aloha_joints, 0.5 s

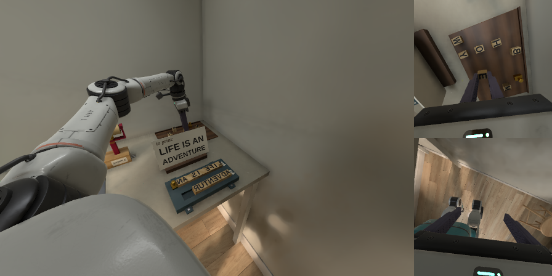R joints 135 51 -94 128 -48 97 -101, 271 -182 226, 0 0 -100, 0 -100 0, 128. L joints 108 62 -115 45 -74 85 -43, 509 610 78, 10 -4 -99, 40 91 0, 27. Torso joints 243. Base. Head 45 34. Camera 131 63 451, 59 59 -55, 71 -70 0
[1.892, 1.082, -2.003, 0.789, -1.290, 1.491, -0.744, 0.21, 2.360, 0.889, -1.642, 2.233, -0.841, 1.691, -1.770, 1.00, 0.243, 0.000, 0.000, 0.000, 0.791, 0.589]

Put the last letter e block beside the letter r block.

[1.896, 1.086, -2.003, 0.796, -1.292, 1.492, -0.742, 0.00, 2.363, 0.890, -1.641, 2.236, -0.840, 1.690, -1.768, 1.00, 0.243, -0.024, 0.000, 0.000, 0.789, 0.589]
